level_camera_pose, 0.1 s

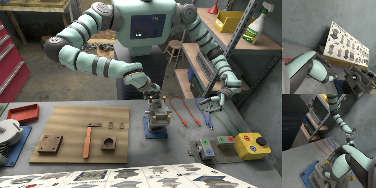R 78 519 471, -1 100 0, 94 1 34, 2, tips 14 28 91, 15 50 92, 5 36 62. L 314 521 439, -96 26 -8, -9 0 100, 12, tips 13 -22 104, 13 -56 105, 5 -37 62. Base. Camera 678, 4 72 69, 100 -6 0
R520630368499600500594501534002t500500500i500500500m500500500 L578630360404526492491500600012t500500500i500500500m500500500 B500500500

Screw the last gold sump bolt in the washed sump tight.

R519630368499600500600501493000t500503497i500496497
